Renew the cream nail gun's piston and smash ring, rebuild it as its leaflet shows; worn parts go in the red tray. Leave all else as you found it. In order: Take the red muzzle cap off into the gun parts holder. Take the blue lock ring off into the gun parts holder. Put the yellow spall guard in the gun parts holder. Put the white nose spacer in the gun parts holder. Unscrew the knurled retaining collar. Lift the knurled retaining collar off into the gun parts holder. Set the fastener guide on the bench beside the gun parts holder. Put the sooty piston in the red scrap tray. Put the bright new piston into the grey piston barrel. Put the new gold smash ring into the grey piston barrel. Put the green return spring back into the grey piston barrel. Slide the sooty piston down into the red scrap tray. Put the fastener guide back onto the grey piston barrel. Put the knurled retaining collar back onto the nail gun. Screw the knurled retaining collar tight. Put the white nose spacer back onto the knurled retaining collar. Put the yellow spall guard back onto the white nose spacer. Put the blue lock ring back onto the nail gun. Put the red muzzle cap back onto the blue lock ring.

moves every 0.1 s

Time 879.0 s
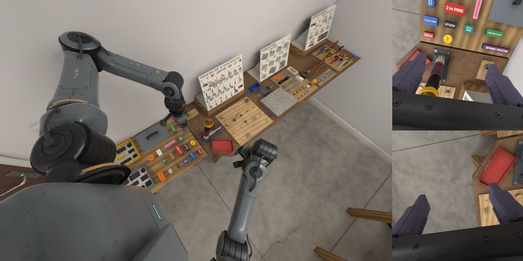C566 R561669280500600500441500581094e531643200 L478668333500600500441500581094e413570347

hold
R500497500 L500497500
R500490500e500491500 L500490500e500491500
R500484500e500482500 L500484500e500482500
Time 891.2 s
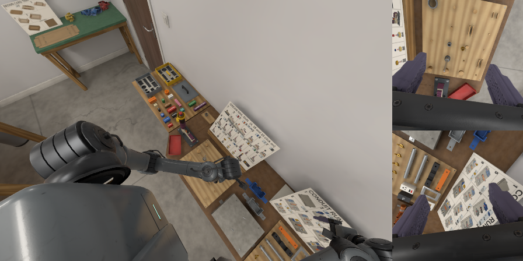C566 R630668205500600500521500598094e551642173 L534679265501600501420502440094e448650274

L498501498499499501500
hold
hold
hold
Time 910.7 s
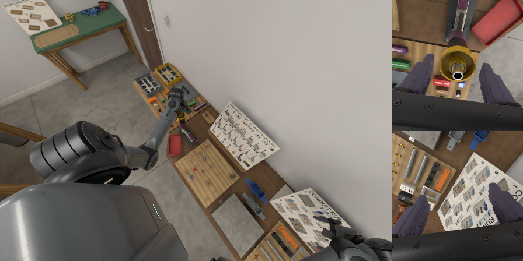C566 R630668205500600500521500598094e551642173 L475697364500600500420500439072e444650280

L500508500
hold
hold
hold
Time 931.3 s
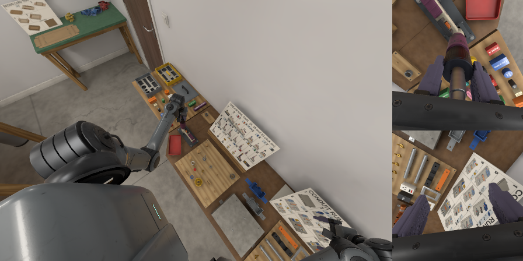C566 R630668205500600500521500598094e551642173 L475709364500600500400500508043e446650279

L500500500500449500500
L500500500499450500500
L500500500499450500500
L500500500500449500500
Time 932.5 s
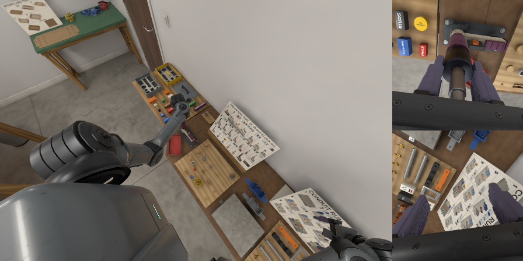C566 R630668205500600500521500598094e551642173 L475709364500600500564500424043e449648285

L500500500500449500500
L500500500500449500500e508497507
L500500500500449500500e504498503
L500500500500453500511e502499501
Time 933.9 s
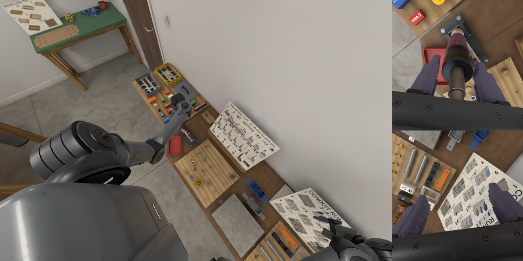C566 R630668205500600500521500598094e551642173 L475709364500600500597500474054e450648287

L500500500500553500500
L500500500500553499500
L500500500500553499500
L500500500500553500500
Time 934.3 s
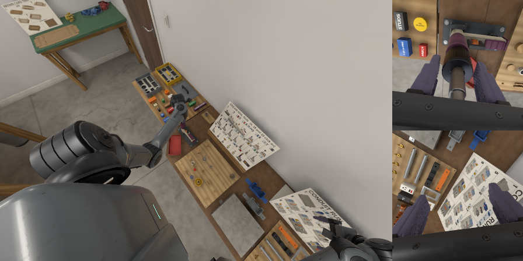C566 R630668205500600500521500598094e551642173 L475709364500600500555500417054e447649283

L499500500500553500500
L500500500500553499500
L500500500500553499500
L500500500500553500500
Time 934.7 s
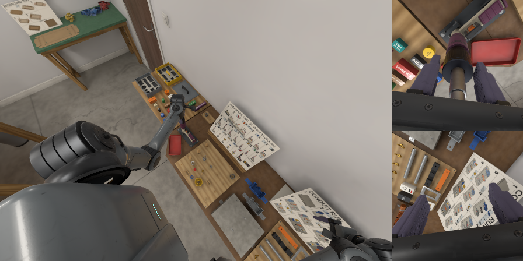C566 R630668205500600500521500598094e551642173 L475709364500600500477500403054e446650280

L500500500500552500500
L500500500500552499500
L500500500500553499500
L500500500500553500500
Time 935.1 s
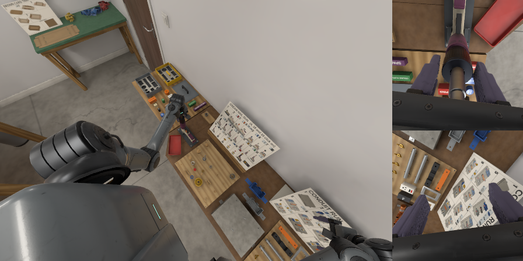C566 R630668205500600500521500598094e551642173 L475709364500600500409500460054e446650279

L500500500500553500500
L500500500500553500500
L500500500500553500500
L500500500500553500500
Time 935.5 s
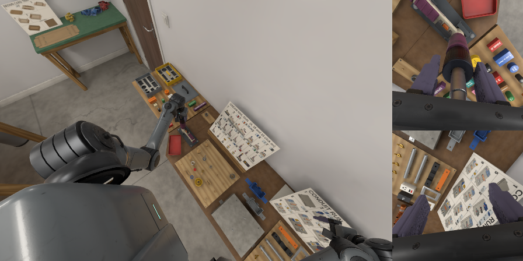C566 R630668205500600500521500598094e551642173 L475709364500600500405500530054e446650280

L500500501500552500500e503498511
L500500501500552500500
L500499501499553500500
L500500499499553500500
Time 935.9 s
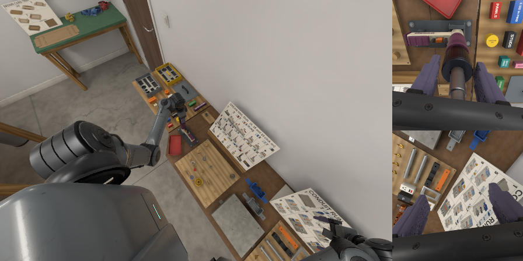C566 R630668205500600500521500598094e551642173 L475709364500600500466500594054e446649284

L500500500500553500500
L500500500500553500500
L500500500499553500500e500496511
L500500500499553500500e501498505
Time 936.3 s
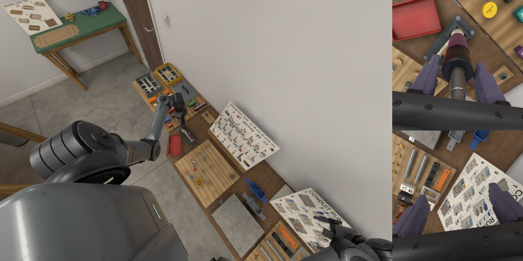C566 R630668205500600500521500598094e551642173 L475709364500600500545500589054e446647290

L501500500500553500500e501500500
L500500500500553500500e500501500
L500500500500553500500e500500501
L500500500500553500500e500500500
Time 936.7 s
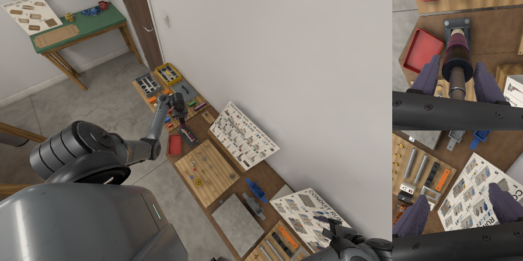C566 R630668205500600500521500598094e551642173 L475709364500600500596500528054e446647290

L500500500500553500500e500500499
L500500500500553500500e500500499
L500500500500550500500e500499501
L500500499500531500500
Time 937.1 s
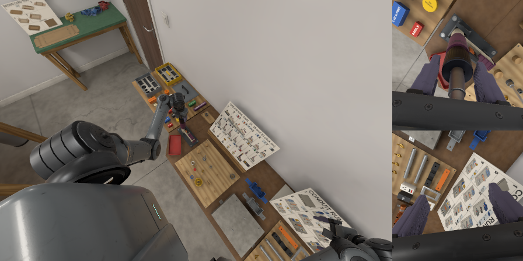C566 R630668205500600500521500598094e551642173 L475709364500600500587500451054e446647290

L500500500
hold
L500500500500500500480
L500500500
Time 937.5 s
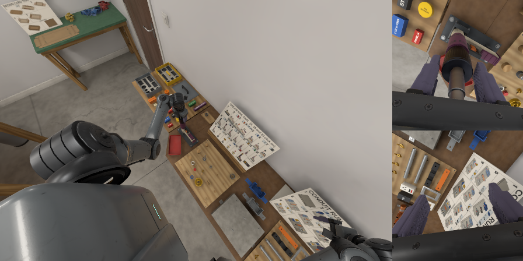C566 R630668205500600500521500598094e551642173 L475709364500600500582500443054e446647291

hold
hold
hold
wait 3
L500500500500477500500
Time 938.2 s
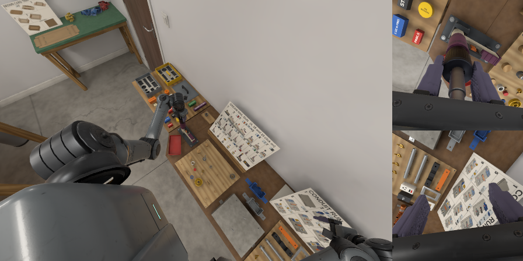C566 R630668205500600500521500598094e551642173 L475709364500600500582500443044e446647291

L500500500500454500500
L500500500500447500500
L500500500500447500500
L500500500500447500500
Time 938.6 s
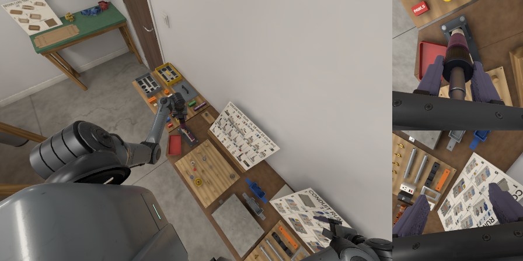C566 R630668205500600500521500598094e551642173 L475709364500600500599500515044e446649285

L500500500500447500500
L500500500500447500500
L500500500500447500500
L500500500500447500500
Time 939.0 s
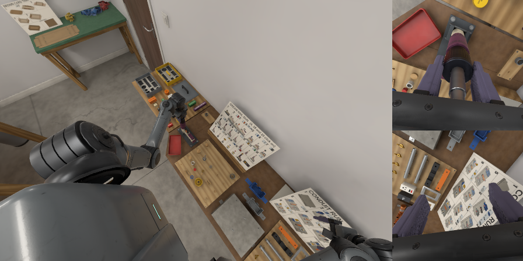C566 R630668205500600500521500598094e551642173 L475709364500600500557500582044e446649281

L501500500500447500500
L501500500500447500500
L500500500500447500500
L500500500500447500500
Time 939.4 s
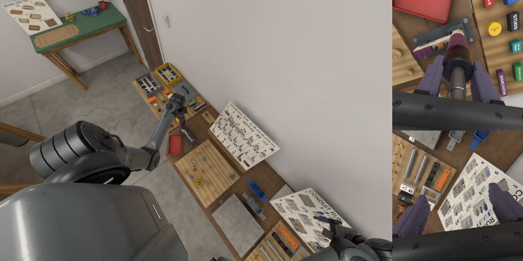C566 R630668205500600500521500598094e551642173 L475709364500600500488500599044e446650279

L500500500500448500500
L500500500500447500500
L500500500500447500500
L500500500500447500500
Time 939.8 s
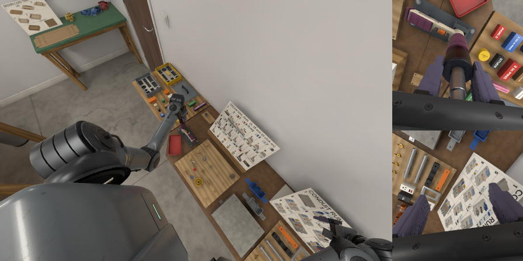C566 R630668205500600500521500598094e551642173 L475709364500600500414500551044e446650279

L500500500500447500500
L500500500500447500500
L500500500500447500500
L500500500500448501500e505497511
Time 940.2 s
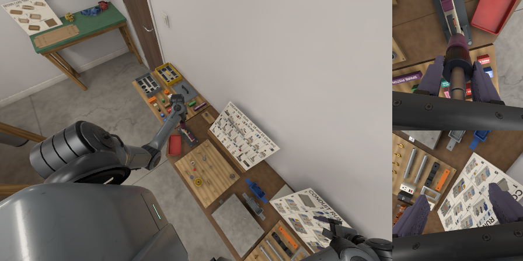C566 R630668205500600500521500598094e551642173 L475709364500600500402500481044e447649281

L500500500500447501500
L500500500500447500500
L500500500500447500500
L500500500500447500500
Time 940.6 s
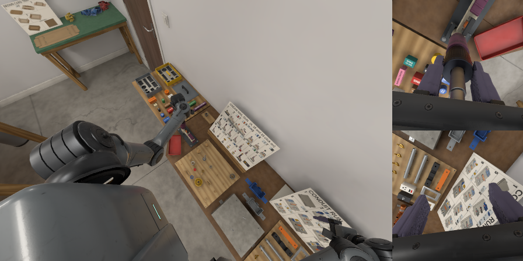C566 R630668205500600500521500598094e551642173 L475709364500600500455500411044e450648286

L500500500500448500500e507497509
L500500500500447500500e502499504
L500500500500447500500e499500500
L500500500500447500500e499500499
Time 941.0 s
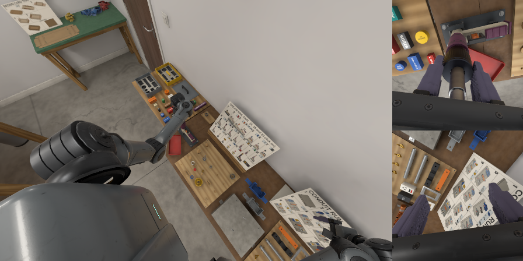C566 R630668205500600500521500598094e551642173 L475709364500600500534500406044e451647288

L500500500500447500500e500500500
L500500500500446500500e500500500
L500500500500446500500e499500500
L500500500500447500500e500500500
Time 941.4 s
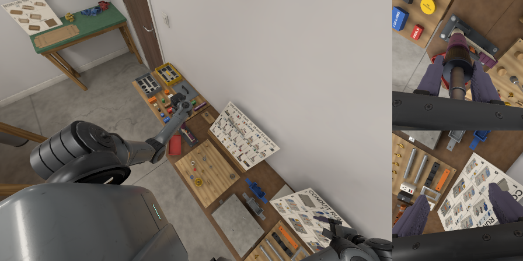C566 R630668205500600500521500598094e551642173 L475709364500600500592500461044e451647288

L500500500500451500510e501500501
L500500500500469500500
hold
hold
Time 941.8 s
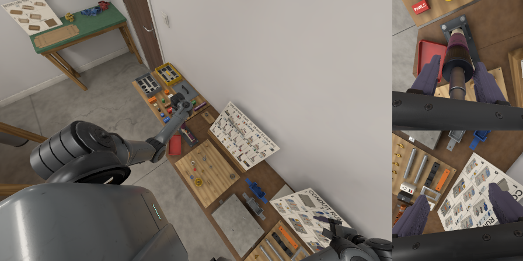C566 R630668205500600500521500598094e551642173 L475708364500600500600500508054e452647289

hold
hold
L500500500500523500500
L500500500500545500500
L499500499500553500500
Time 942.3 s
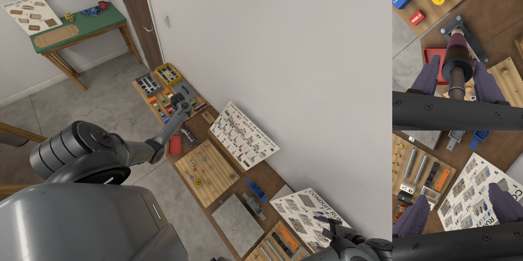C566 R630668205500600500521500598094e551642173 L475709364500600500597500474054e450648287

L500500500500553500500
L501500500500553500500
L501500500500553499500
L500500500500553499500
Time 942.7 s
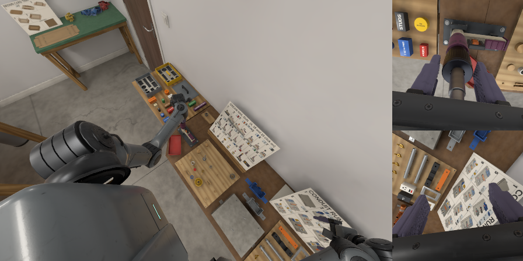C566 R630668205500600500521500598094e551642173 L475708365500600500546500411054e447649283

L499500499500553500500
L500500500500553500500
L500500500500553500500
L500500500500552499500
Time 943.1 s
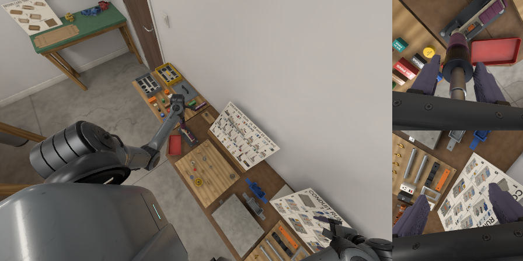C566 R630668205500600500521500598094e551642173 L475708364499600500467500406054e445650280

L500500500500552499500
L500500500500553500500
L500500500500553500500
L500500500500553500500
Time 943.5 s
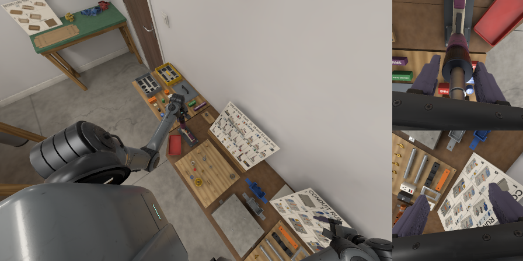C566 R630668205500600500521500598094e551642173 L475709364500600500409500459054e445650279

L501500500500553500500
L500500500500553500500
L500500501499553500500
L500500500499553500500e504498509
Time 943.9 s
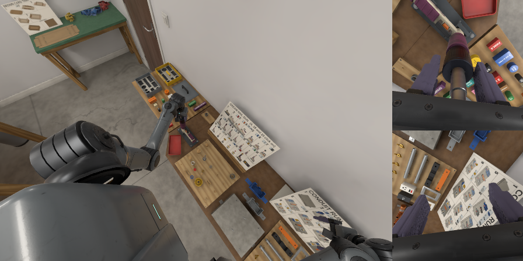C566 R630668205500600500521500598094e551642173 L475709364500600500405500530054e446650280

L500500500500553500500
L500500500500552500500
L500500500499552500500
L500499500500553500500
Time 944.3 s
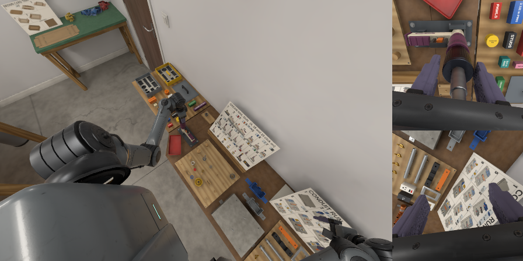C566 R630668205500600500521500598094e551642173 L475709364500600500466500594054e447649284

L500500500500553499500
L500500500499553500500
L500500500500553500500
L500500501500553500500e499498506
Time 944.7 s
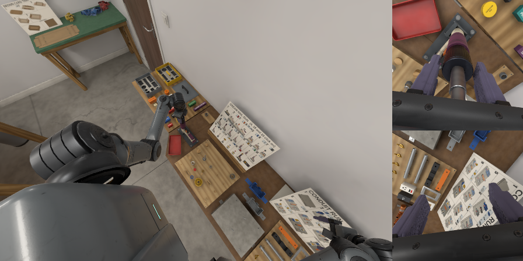C566 R630668205500600500521500598094e551642173 L475708364500600500536500593054e446647290

L499500500499553500500e501500500
L501500499499553500500e502500500
L501500500500553500500e500500501
L500500500500553500500e499501500
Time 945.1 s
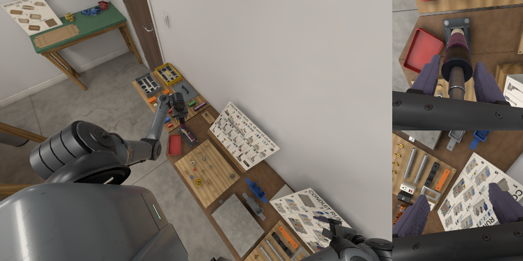C566 R630668205500600500521500598094e551642173 L475709364500600500596500528054e447647290

L500500500500553500500e500501498
L500500499500553500500e499500500
L499500499500549500500e499500501
L500500501500531500500
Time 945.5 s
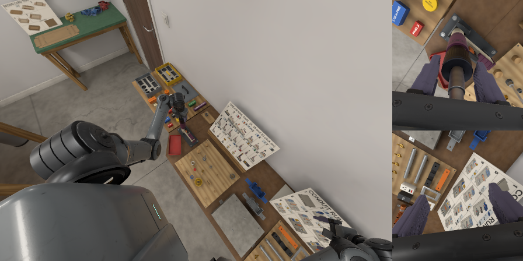C566 R630668205500600500521500598094e551642173 L475708364500600500587500451054e447647290

hold
L500500500
L500500500500500499480
hold
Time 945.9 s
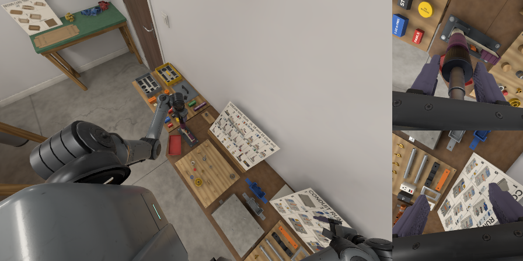C566 R630668205500600500521500598094e551642173 L475709364500600500582500443054e446647290

L500500500
hold
hold
hold
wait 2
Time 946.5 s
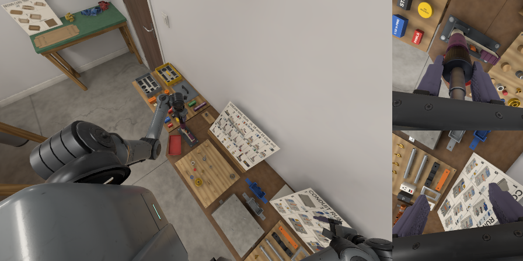C566 R630668205500600500521500598094e551642173 L475709364500600500582500443044e446647290

L500500500500477501500
L500500500500454500500
L500500500500447500500
L500500500500447500500
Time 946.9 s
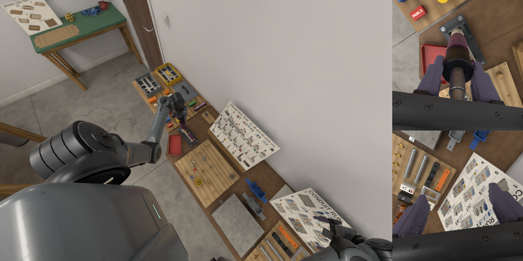C566 R630668205500600500521500598094e551642173 L475709364500600500600500505044e447648286

L500500499500447500500
L500500500500447500500
L500500500500447500500
L501500500500447500500
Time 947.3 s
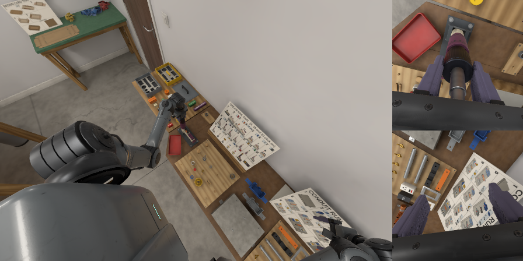C566 R630668205500600500521500598094e551642173 L475708364500600500565500576044e446649282

L501500500500447500500
L501500500500447500500
L501500500500447500500
L501500500500447500500
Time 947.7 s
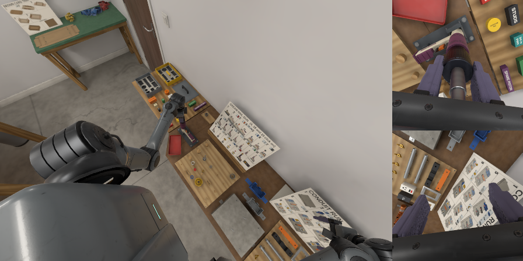C566 R630668205500600500521500598094e551642173 L475708364500600500488500599044e446650279

L501500500500447500500
L501500500500447500500
L501500500500447500500
L501500500500447500500
